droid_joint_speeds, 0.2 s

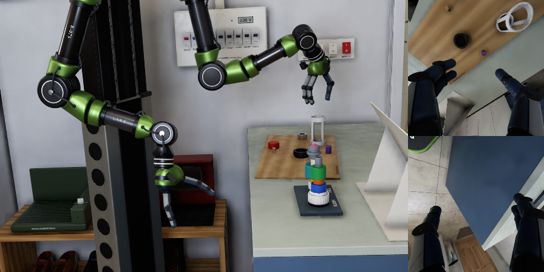R joints -25 -31 103 -17 -74 -21, 296 -145 878, 47 28 -83, 42 76 50, 126, tips 0 -75 146, 12 74 147, -12 74 147. L joints 30 2 114 -24 -84 -146, 432 473 1102, 0 -1 -100, 37 93 -1, 71, tips 0 45 145, 12 -44 147, -12 -43 146. Torso joints 840. Base. Camera 1230 -1355 1500, -57 78 -26, 82 57 -5

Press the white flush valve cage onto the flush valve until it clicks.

[0.00, 0.00, 0.00, 0.00, 0.00, 0.00, 0.00, 0.000, 0.000, 0.000, 0.000, 0.000, 0.000, 0.000, 0.000, 0.000, 0.60, 0.12, -0.25, 0.34, 0.31, -0.48, 0.43, 0.000, 0.000, 0.000, 0.000, 0.000, 0.000, 0.000, 0.000, 0.000, 0.000, 0.000, 0.000, 0.00]
